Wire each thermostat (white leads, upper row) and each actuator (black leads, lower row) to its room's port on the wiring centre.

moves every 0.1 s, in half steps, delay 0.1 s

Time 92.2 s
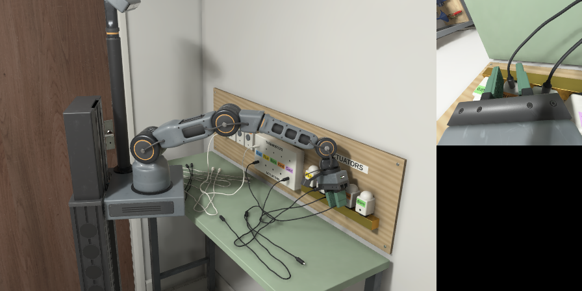C521 R602674574521593469451537579026e511607608

R437456462502506501500
R427482454507528504500
R429514456512550505500
R441540461516562506500
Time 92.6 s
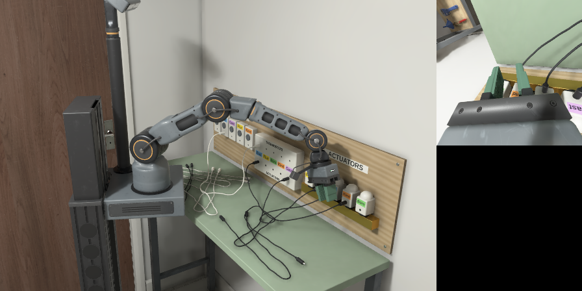C521 R588666565516594470462534586026e503594604

R451548469517566504500
R456552472519566502500
R458554473518566500500
R458552473518566498500
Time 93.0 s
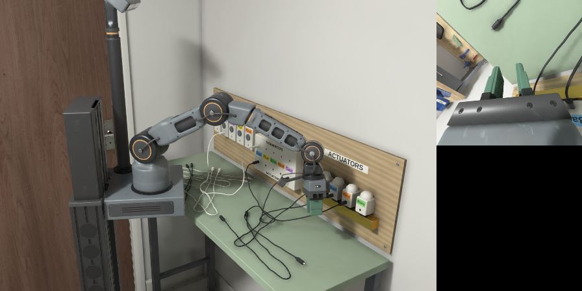C521 R579675559503597477500523597026e503597600

R458552473517564496500
R461550475517564494500
R463550476517562492500
R470542477512554491500
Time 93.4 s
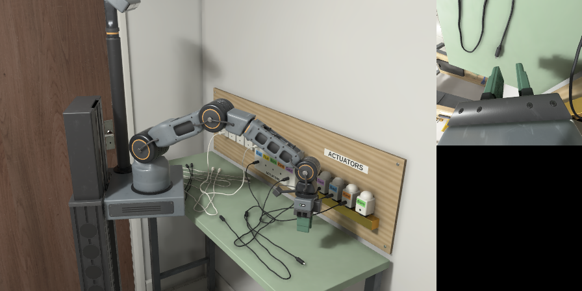C521 R570686554498599490546510588026e502601593

R475534481509544494500
R483524488507530494500
R488516493505518495500
R495506495501510498500
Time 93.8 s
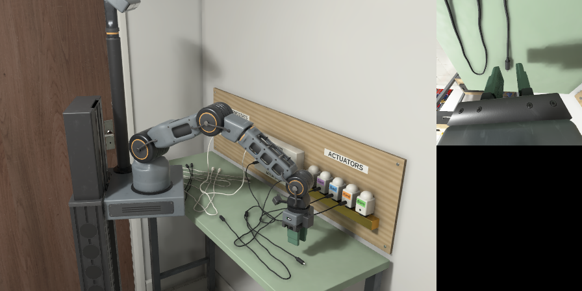C521 R564693550501600497572502569026e500602589

R498502499
R500500500
hold
hold
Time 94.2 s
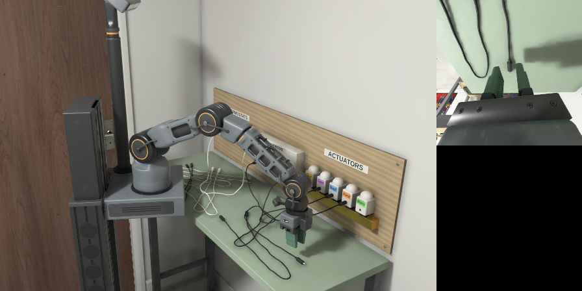C521 R564694549501600498575500566026e500602588

R500518500500508500500
R500538500500518500500
R500554500500522500500
R502554500500518500500
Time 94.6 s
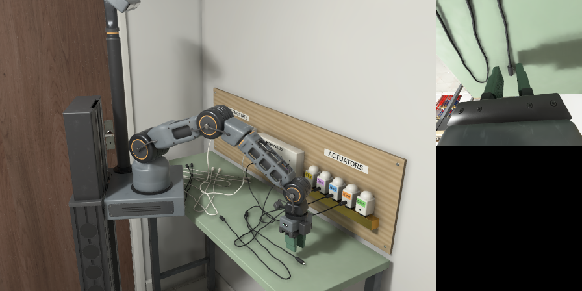C521 R564699549501600498580500559026e501604588

R500546500
R500530500
R500516500
hold
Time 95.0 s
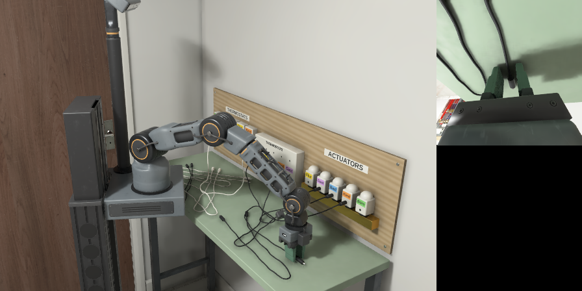C521 R564708549501600498584501555026e503610587

hold
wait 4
R500498500500502500473
hold
R500500500500500500500
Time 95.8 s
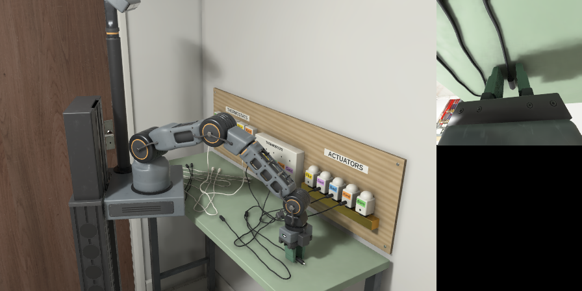C521 R564708549501600498584500554026e503610587

hold
hold
hold
R500488500
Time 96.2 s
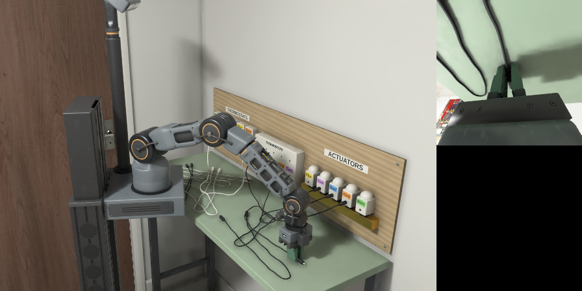C521 R564708549501600498584500554011e503610587

R500468500
R499440502
R496418507500498500500
R493408529500488500500
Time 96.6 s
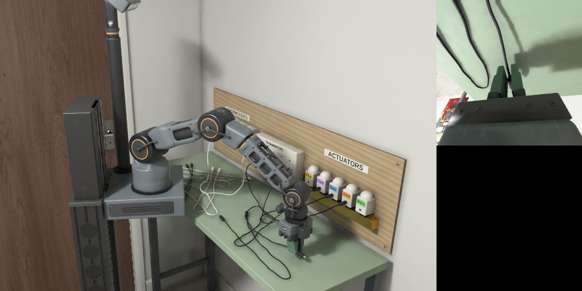C521 R564699550501600497584500554011e502606587

R484416560500472500500
R476436588500456500500
R471460608500446500500
R468478621500440500500
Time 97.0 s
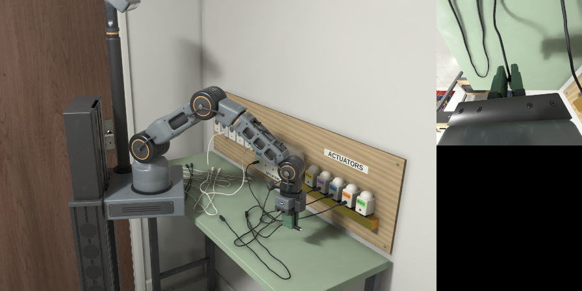C521 R559683566503600498565500576011e494586598

R467484625500438500500
R467484625500436500500
R466484624500436500500
R466484624500438500500
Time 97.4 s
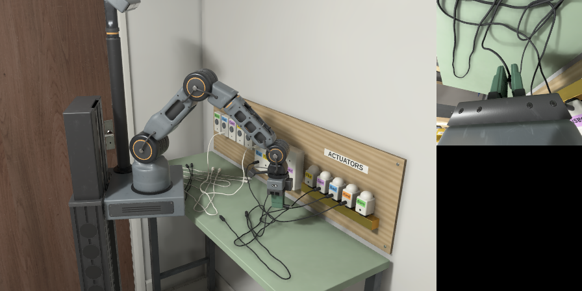C521 R553680589504600498531500595011e489578608

R466482624500438502500
R466482624502438501500
R467484625502438500500
R473488624502440500500
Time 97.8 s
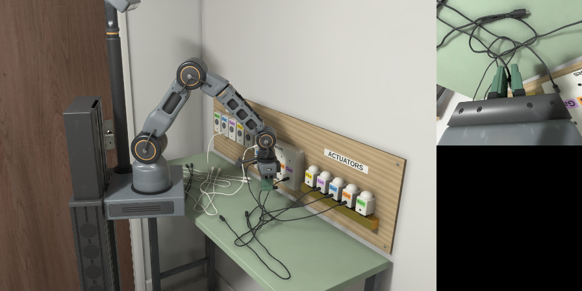C521 R546676614504600500486500599011e481571619

R481494622502442500500
R499510605502454500500
R522528581502470500500
R534534553500486502500
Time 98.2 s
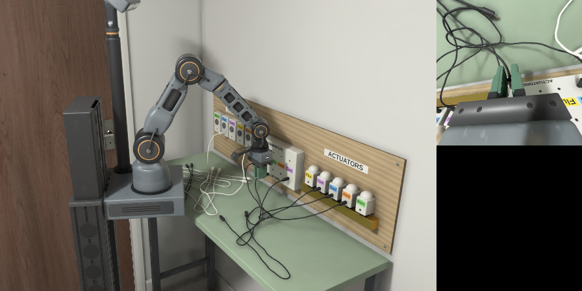C521 R543676637504600502451500587011e478569628

R532528529
R519516512
R507508504501500498500
R502502501
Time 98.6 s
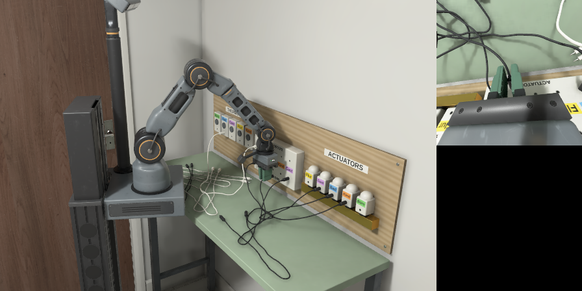C521 R548682643503600502448500585011e485574632

hold
hold
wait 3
R517500510
R531500519
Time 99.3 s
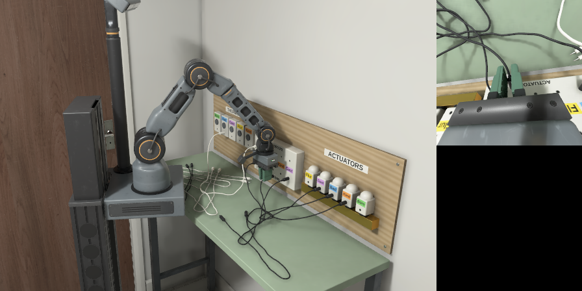C521 R548682643504600503448500585011e486574632

R534500521
R524500515
R514500507503500495500
R509500504504500493500
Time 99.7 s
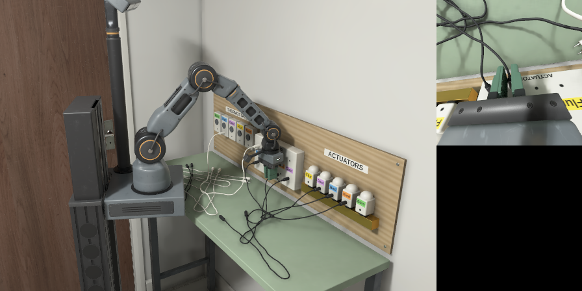C521 R554682647504600503448500585011e489577634

R507500504506500490500
R510498506505500488500
R512498505507500488500
R514496507507500488500
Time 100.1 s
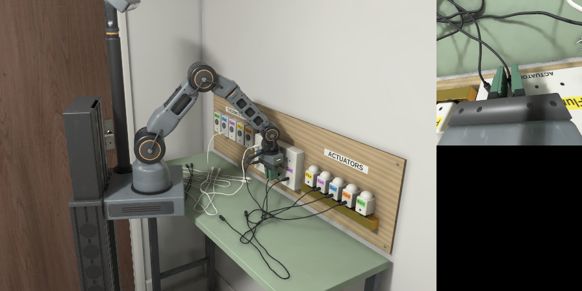C521 R555682647509599506448500585011e489576633

R519496512506500490500
R524496515
R524496515
hold
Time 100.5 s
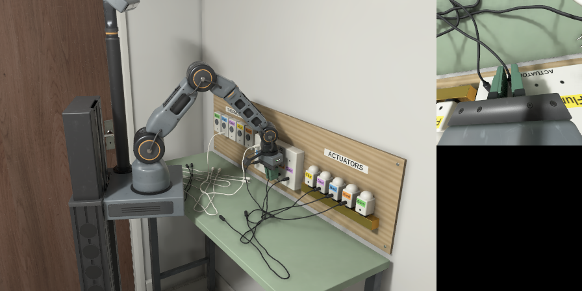C521 R556682648512599509448499586011e489576633

hold
hold
R507498502
R495498495
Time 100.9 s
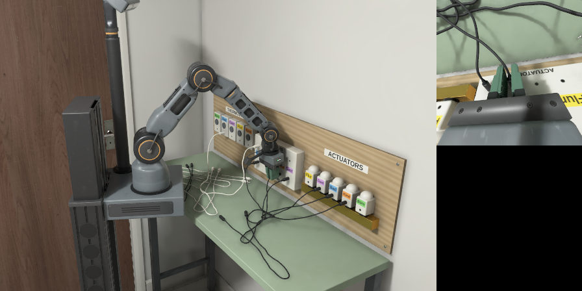C521 R557682648512599508448499586011e489576633

R492498494
hold
hold
R497496497
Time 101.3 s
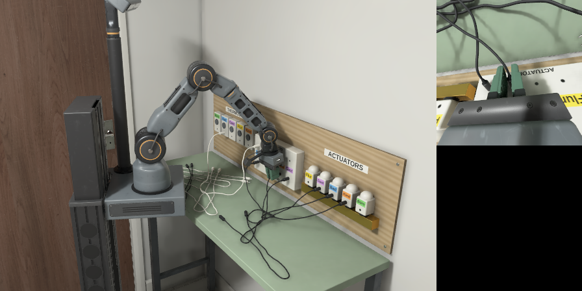C521 R557682648515598509448500585011e488575633

R500494500
R505494503
R510496506
R516496508
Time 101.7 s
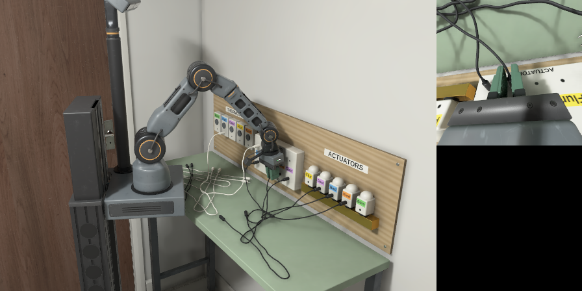C521 R557682648513599509448499585011e488576633

R519496510
R519496512
hold
R517496510
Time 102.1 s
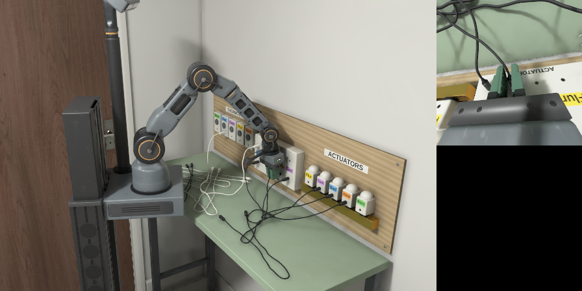C521 R557682648513599509448499586011e489576633

hold
R516496508
R507496504
R498496499
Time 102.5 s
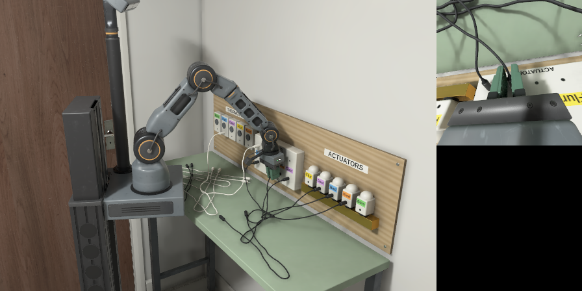C521 R557682648513599509448499586011e489576633

R495496497
R495496497
R495496497
hold
hold
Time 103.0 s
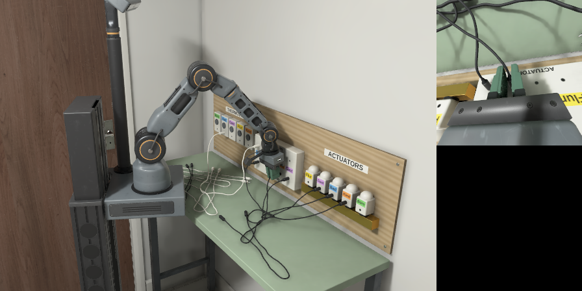C521 R557682648514599509448500585011e488575633

R495496497500500500515
hold
hold
hold
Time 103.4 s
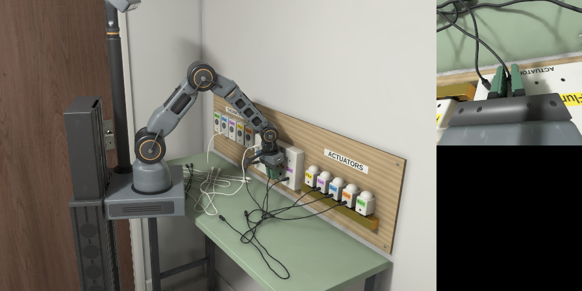C521 R557682648514599509448500585011e488575633

hold
hold
hold
hold
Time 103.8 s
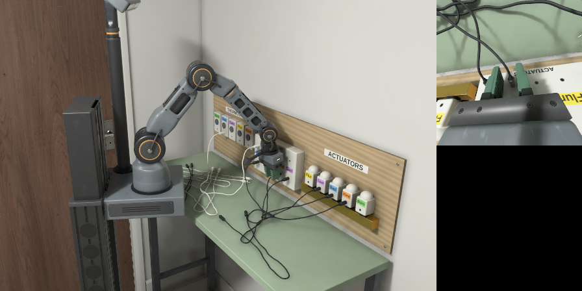C521 R557682648514599509448500586026e488575633

hold
R500500502
hold
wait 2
R488484493
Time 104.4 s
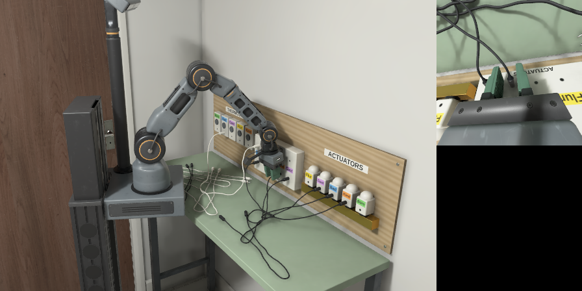C521 R557682648514599509448500585026e488575633

R473466484
R451452469500498500500
R435456454499490502500
R431488439497468505500
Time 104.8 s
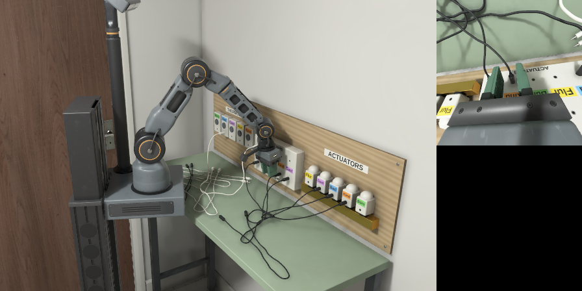C521 R549675644514599509447500585026e477568629

R437524429496446507500
R449548428494436508500
R459556432491432506500
R463560435491432504500
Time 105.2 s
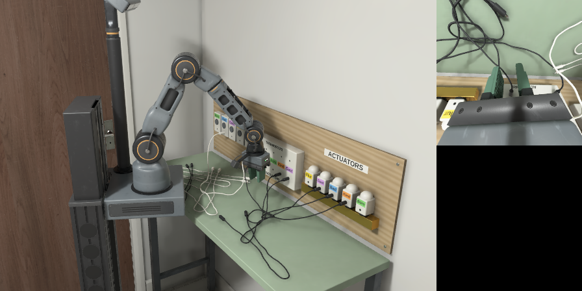C521 R537679630506599510420499559026e477568624

R466558438491434504500
R470550446491442504500
R477540456492452502500
R482528469494466499500
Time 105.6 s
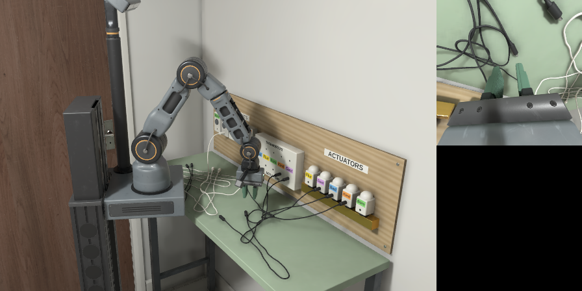C521 R531690619500600507403499523026e482571620

R489518480496478499500
R495508489498488500500
hold
hold
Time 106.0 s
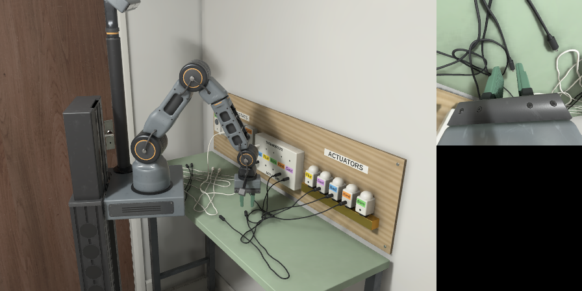C521 R528694614499600504400499504026e484572618

hold
hold
R498518500500492500500
R496538501500484500500
R496552501500484500500
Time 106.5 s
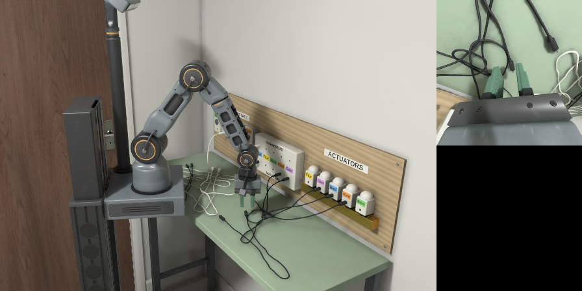C521 R528695614499600504400499502026e485573618

R498552500500488500500
R498544500
R500530500
R500516500
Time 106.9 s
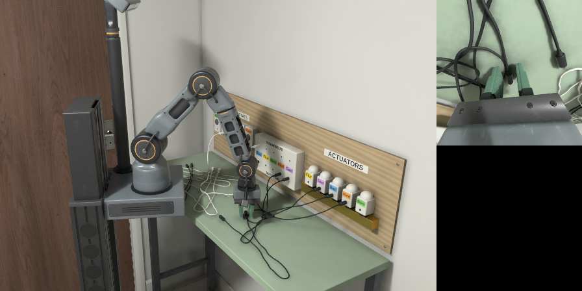C521 R528705614498600504400499493026e492579617

hold
hold
hold
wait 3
R500492500500494500500
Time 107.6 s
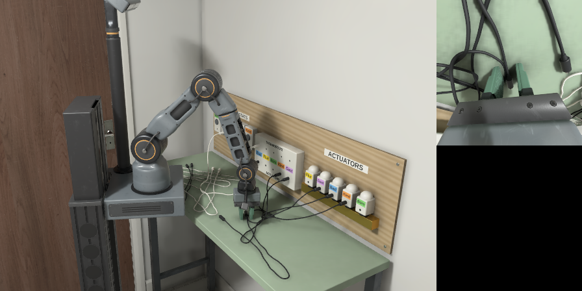C521 R528707614499600504400499493026e494580617

R502486500500490500500
R502488501500486498500
R504494501500484498500
R504500501500482500500
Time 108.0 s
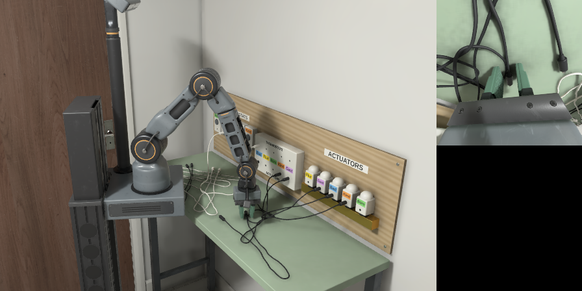C521 R528705614499600504401500486026e492579617

R504500501500482500500
R504500501500482500500
R504500501500482500500
R504500499500482500500
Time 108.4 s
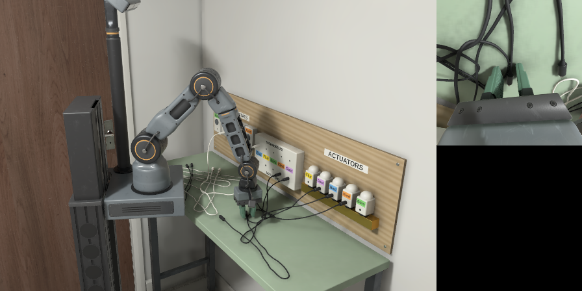C521 R529705614498600504404500473026e493579617

R504500499500482500500
R504500501500482500500
R504500501500482500500
R504500501500482500500
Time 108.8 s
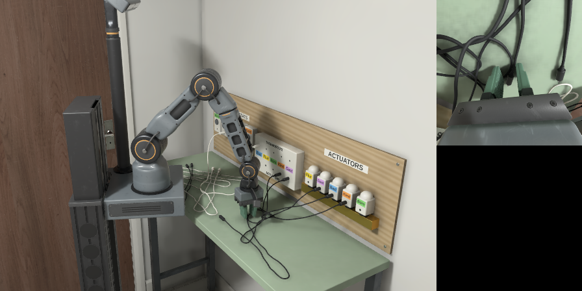C521 R530705614498600504408499460026e493580617

R504500501500482500500
R504500501500482500500
R504500499500484500500
R502508500500488500500
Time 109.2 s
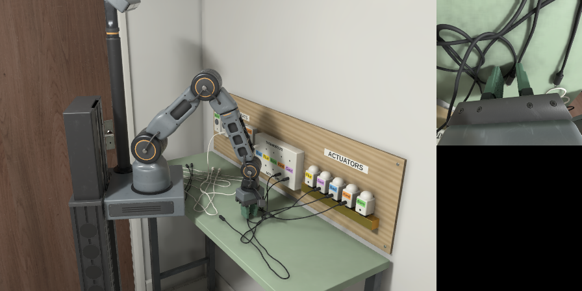C521 R531705615497600503414500448026e493580618

R502514500
R500512502500498500500
R500504500
hold
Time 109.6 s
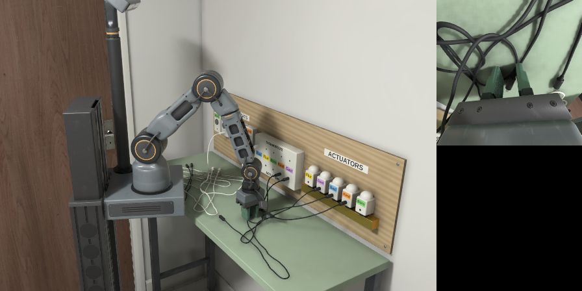C521 R531707615497600503417499445026e495581618

hold
hold
hold
hold
R500486500
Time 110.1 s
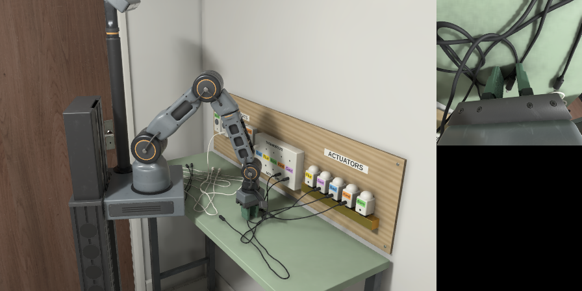C521 R531707615497600503417499445026e495581618

R500470500500502500500
R498474500500508500500
R496490499500514500500
R498500499500518500500
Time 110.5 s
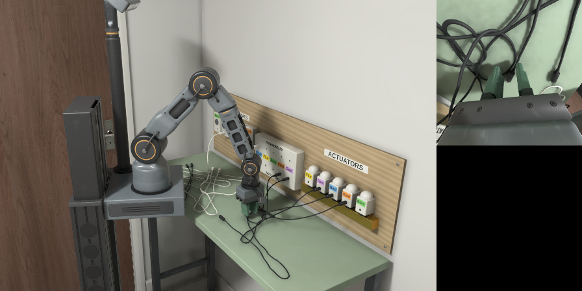C521 R530703615497600503414499449026e492578618

R498500499500518500500
R496500499500518500500
R496500499500518500500
R496500499500518500500
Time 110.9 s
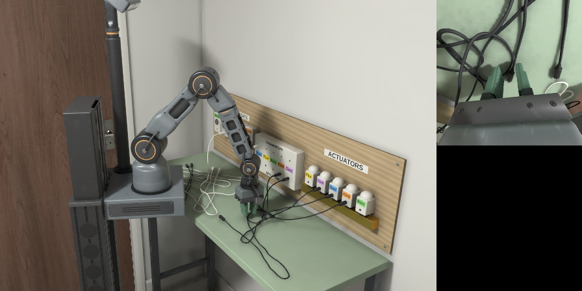C521 R530703614498600503409499460026e492578618

R496500499500518500500
R496500499500518500500
R496500499500518500500
R496500499500516500500
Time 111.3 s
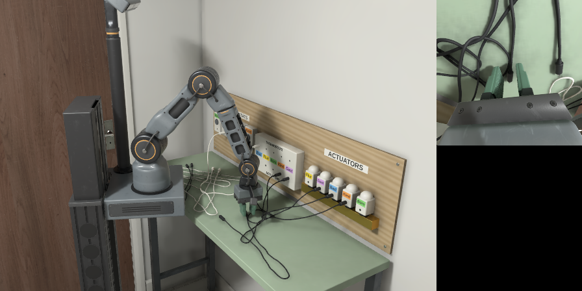C521 R529703614498600503404499472026e491578618

R496502499500516500500
R498502499500518500500
R496502501500518500500
R496504501500516500500
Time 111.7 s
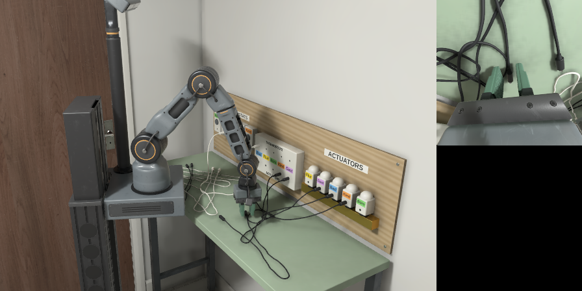C521 R528703614499600504401499484026e491578617

R496508501500514500500
R498516499500510500500
R500524500
R500518500
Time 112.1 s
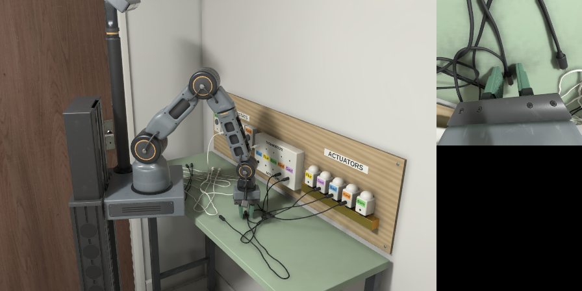C521 R528706614499600504400499493026e492579617

hold
hold
R500500500
hold
hold
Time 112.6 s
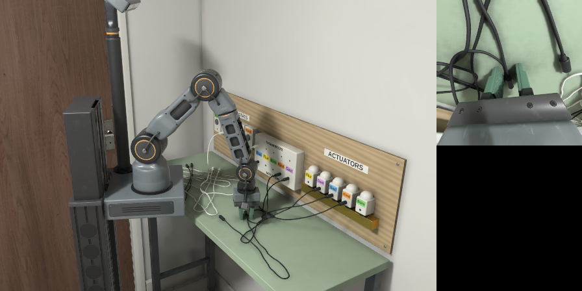C521 R528707614499600504400499493026e493580617

hold
R500500500500500500473
hold
hold
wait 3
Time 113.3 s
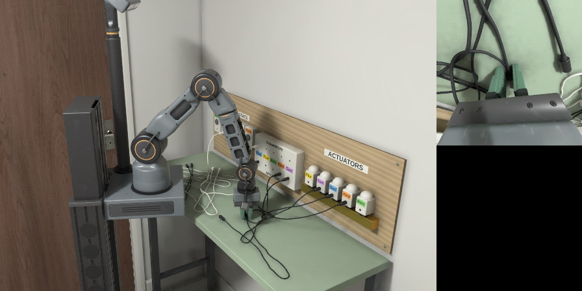C521 R528707614499600504400499493013e493580617

hold
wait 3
R500486500
R500470500
R500460500
